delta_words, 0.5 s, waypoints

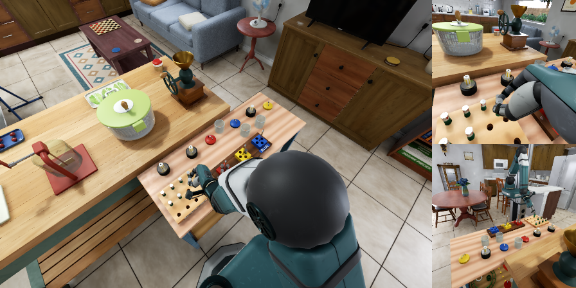R -101 691 280, -59 81 7, 8 -3 100, 2, tips 15 34 124, 16 57 126, 6 44 67. Base. Head 50 57. Camera 805, 0 84 54, 100 0 0

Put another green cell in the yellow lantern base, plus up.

R right 95 up 32 away 71 tipnear 1 cw 13 close 2t502511497i502491497m500501496 B500500500
